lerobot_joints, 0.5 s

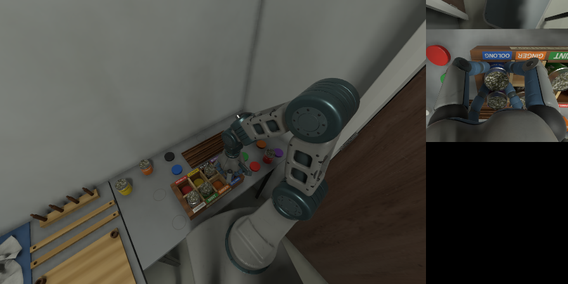R joints 70 -94 7 140 1 32 -39, 354 -51 73, 1 -1 -100, 45 89 0, 48, tips 0 -33 157, 33 0 157, 0 33 157, -33 0 157. Torso joints 539. Base. Camera 15 140 756, 61 -20 -77, -31 -95 0
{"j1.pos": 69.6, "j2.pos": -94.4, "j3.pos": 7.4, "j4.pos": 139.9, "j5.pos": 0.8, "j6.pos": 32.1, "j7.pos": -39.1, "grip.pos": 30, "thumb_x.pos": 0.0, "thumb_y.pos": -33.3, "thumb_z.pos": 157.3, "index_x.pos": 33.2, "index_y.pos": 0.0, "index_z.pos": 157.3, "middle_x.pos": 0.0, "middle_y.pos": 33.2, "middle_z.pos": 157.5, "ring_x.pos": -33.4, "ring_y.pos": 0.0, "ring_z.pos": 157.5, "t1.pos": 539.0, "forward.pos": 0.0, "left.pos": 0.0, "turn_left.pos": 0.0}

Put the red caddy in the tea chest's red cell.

{"j1.pos": 75.0, "j2.pos": -99.4, "j3.pos": 10.0, "j4.pos": 136.2, "j5.pos": 0.7, "j6.pos": 33.2, "j7.pos": -39.4, "grip.pos": 39, "thumb_x.pos": 0.0, "thumb_y.pos": -40.4, "thumb_z.pos": 157.3, "index_x.pos": 41.0, "index_y.pos": 0.0, "index_z.pos": 157.3, "middle_x.pos": 0.0, "middle_y.pos": 40.2, "middle_z.pos": 157.5, "ring_x.pos": -40.5, "ring_y.pos": 0.0, "ring_z.pos": 157.6, "t1.pos": 539.0, "forward.pos": 0.1, "left.pos": 0.0, "turn_left.pos": 0.0}
